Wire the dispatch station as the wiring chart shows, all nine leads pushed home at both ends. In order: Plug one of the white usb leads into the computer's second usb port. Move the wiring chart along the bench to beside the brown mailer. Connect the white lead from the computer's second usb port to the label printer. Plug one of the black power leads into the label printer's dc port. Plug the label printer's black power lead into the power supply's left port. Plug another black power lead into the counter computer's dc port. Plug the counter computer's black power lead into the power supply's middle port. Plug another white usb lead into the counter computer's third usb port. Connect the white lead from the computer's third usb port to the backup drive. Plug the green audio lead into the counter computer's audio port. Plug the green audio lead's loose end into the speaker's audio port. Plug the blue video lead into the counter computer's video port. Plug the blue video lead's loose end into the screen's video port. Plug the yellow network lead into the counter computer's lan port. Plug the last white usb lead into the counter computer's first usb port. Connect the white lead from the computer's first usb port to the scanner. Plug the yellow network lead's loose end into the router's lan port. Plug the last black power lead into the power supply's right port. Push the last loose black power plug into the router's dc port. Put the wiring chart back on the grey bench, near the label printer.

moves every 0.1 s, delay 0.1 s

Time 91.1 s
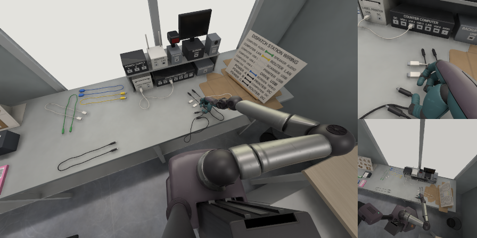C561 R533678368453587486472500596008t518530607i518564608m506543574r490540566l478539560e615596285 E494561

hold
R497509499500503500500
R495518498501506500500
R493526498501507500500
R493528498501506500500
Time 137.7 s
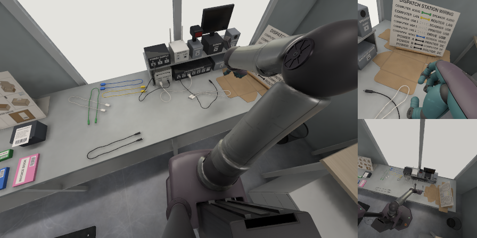C561 R574623391487593535595501532017t517524607i517569608m506543574r490540566l478539560e549529286 E494561

R559463469497500499500
R549469474
R534478482498500499500
R520487489
hold
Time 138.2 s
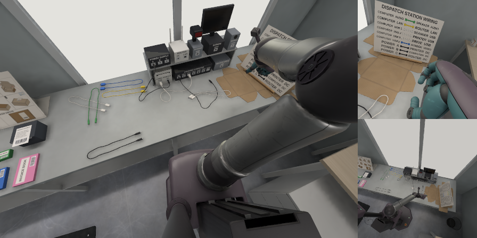C561 R592612382488594532595501532017t517524607i517569608m506543574r490540566l478539560e547527277 E494561

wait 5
R499500499
hold
R499500498
hold
hold
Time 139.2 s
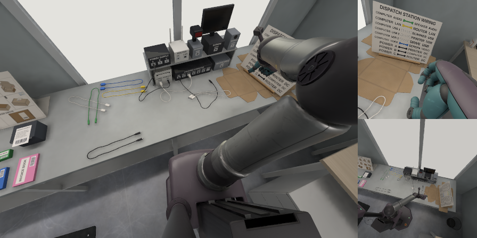C561 R592611381489594532595500532017t517524607i517569608m506543574r490540566l478539560e547527277 E494561

hold
R499501501t500501500i500498500
R494510509500499500500t500505500i500495500
R488522520500498500500
R480536533500496500500t500501499i500499499
R474546543500495500500t501504498i501495497m500500499r500500499l501500499
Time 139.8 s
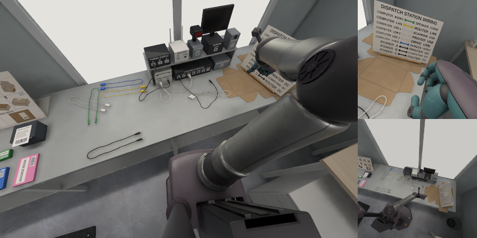C561 R590616386488594532594500534011t517528606i517565608m506543574r490540566l478539560e551528281 E494561

R470552549499495500500t500501500i500499500m500501500r500500501l501500500
R469555551499495500500t500502499i501495499m500500499r500500499l500500499
R468556552499495499500t500500501i500502501m500500501r500500501l500500501
R468557552500495499500
R467557552500495499500
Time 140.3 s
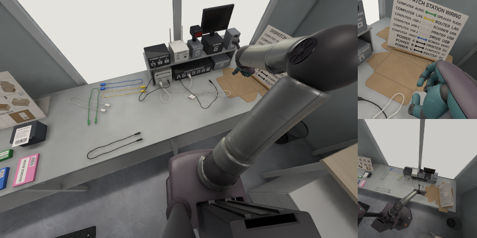C561 R579635403486595529592501539007t517530606i518562607m506543574r490540566l479539559e559538304 E494561

R468557552500495499500
R468557551500495499500
R470558549500495499500
R472560545500495500500
R476561539500496500500
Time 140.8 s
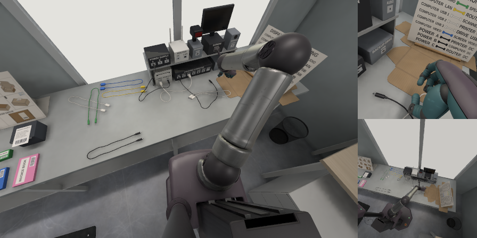C561 R567657422485595528589500546008t518530606i518564608m506543574r490540567l479539560e559555326 E494561

R483557527
R490549516
R496532507
R499517502
hold
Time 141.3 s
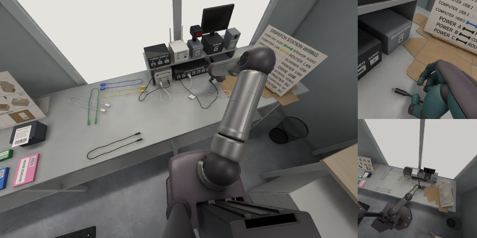C561 R562676431484595527588501548008t518530606i518564608m506543574r490540567l479539560e557568337 E494561

hold
R500500499
hold
R499501500500499500500
R498507503500498500500
R496515507500496499500
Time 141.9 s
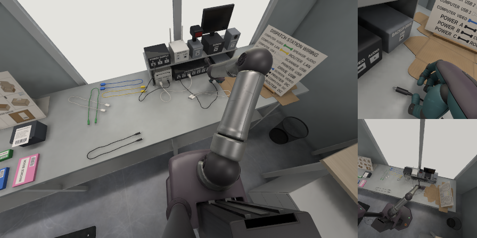C561 R562677432484595527587501548008t518530606i518564608m506543574r490540567l479539560e557569338 E494561

R495523510501495499500
R494527511501495499500
R495525510501496500500
R496520507
R498513504
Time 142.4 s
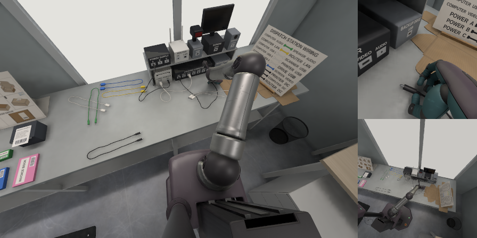C561 R560686435484595527585500553008t518530606i518564608m506543574r490540567l479539560e556576342 E494561

R499506501500499500500
hold
R500500499
hold
Rt500499500
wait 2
Rt500504500i500495500
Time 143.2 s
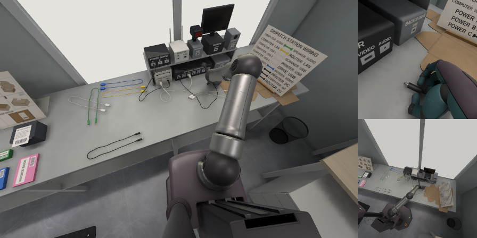C561 R559688436483595526584500554009t518530606i518564608m506543574r490540567l479539560e556578343 E494561

hold
Ri500495500
Rt500502500i501495500
R500500499t500502500i501495500
Rt500499500i500499500
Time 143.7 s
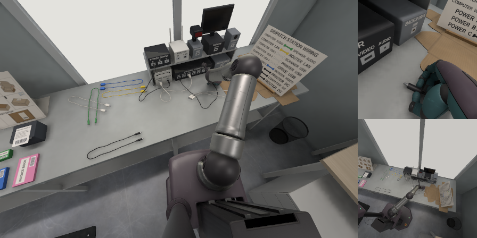C561 R560688436483595526584500554002t518534606i519558608m506543574r490540567l479539560e556578343 E494561

Rt500500499i500499499m500500499r500500499l500500499
Rt500503498i500497498m500500497r500500497l500500498
Rt500505497i501495497l501500497
Rm500500497r500500497
Rt500505498i501494498m500500497r500500497l501501497
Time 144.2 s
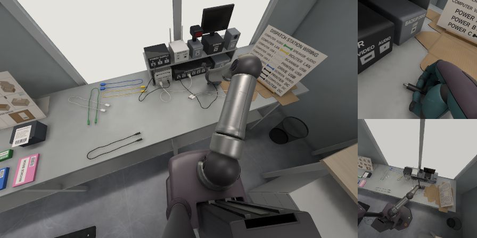C561 R559688436483595526584500554000t518535605i519557607m507543571r490540563l479539557e556578343 E494561

Rm500500497r500500497
Rm500500497r500500497l500500498
Rm500500497r500500497l500500498
hold
R500498499t501507497i501494497m500500497r500501497l500501498
R501486496t501511495i502490494
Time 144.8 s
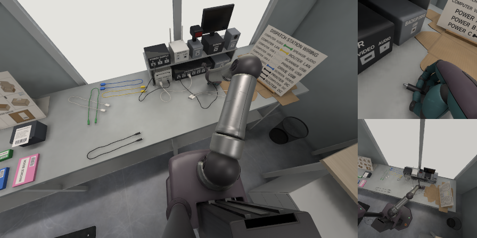C561 R559688436483595526584500554000t518535606i519556607m507543566r490540559l479540554e556578343 E494561

R501470492t501513494i502488493m500501498
R498451486500501500500t501512494i502489494m500501498r500501499l500501499
R491440480499502501500
R475439476498503502500t502508496i497493496m500501499r500501499l500501499
R459445473497503504500t503509496i495492496r499501499l500501499
